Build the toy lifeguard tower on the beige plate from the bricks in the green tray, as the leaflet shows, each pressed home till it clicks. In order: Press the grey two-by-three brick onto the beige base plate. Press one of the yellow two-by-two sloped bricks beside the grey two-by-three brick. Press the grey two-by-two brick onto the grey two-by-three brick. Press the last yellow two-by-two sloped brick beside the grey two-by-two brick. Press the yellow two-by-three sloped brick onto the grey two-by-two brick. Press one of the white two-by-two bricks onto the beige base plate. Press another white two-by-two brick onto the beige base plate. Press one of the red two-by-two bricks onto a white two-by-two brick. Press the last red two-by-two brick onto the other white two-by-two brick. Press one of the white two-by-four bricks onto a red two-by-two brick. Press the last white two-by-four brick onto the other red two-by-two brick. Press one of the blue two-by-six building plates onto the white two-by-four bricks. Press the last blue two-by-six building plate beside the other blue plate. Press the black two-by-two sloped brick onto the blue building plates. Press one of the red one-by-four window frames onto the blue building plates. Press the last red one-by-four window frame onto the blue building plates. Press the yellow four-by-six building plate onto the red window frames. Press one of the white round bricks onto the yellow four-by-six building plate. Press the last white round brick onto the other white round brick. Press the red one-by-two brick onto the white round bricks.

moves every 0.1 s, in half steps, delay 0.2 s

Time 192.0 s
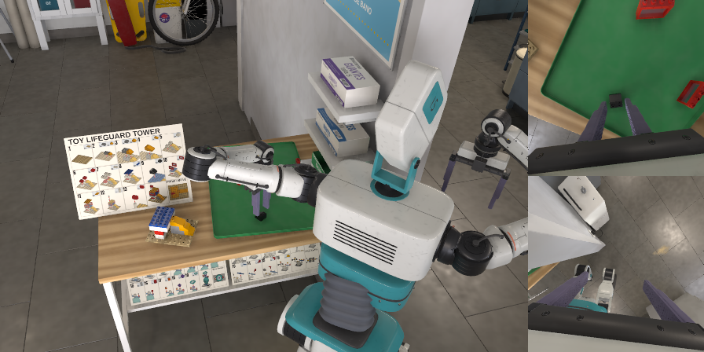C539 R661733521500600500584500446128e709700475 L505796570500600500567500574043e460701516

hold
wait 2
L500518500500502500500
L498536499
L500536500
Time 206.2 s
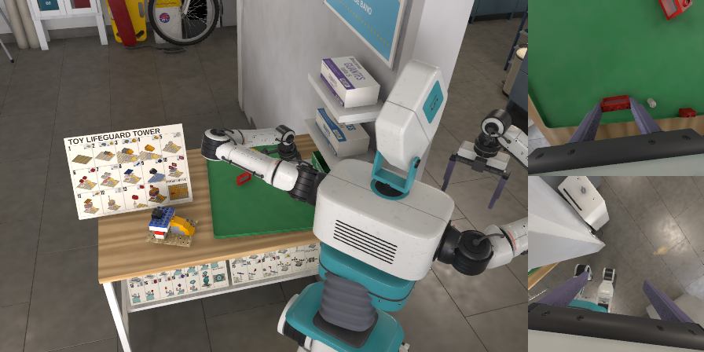C539 R661733521500600500584500446128e709700475 L538799604520598504479500598063e468712556

L500500500500500500490
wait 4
L498490499
L494478498500502500500
L482456491500510500500
L463438480500518500500e480478453
L435428467500530500500
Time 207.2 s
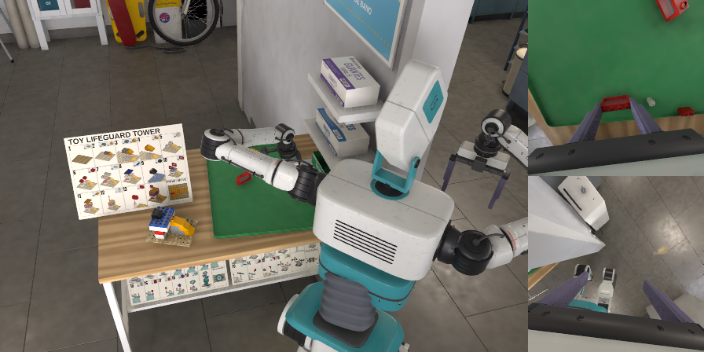C539 R661733521500600500584500446128e709700475 L537796604520598504481500598063e467710554

L412426455499540502500
L399432448499546502500
L394442445497548500500e486474405
L391462445498548499500e491488411
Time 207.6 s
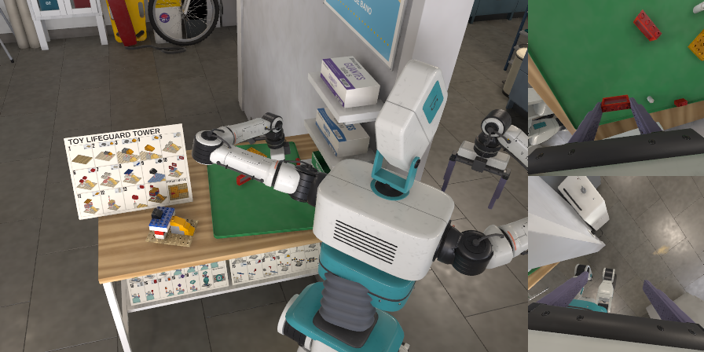C539 R661733521500600500584500446128e709700475 L521780596520598500506499600063e462702535

L391484445499550502500e495494422
L391496445499550502500e500496433
L391500445499548502500e502500440
L391502445499548502500e505500446
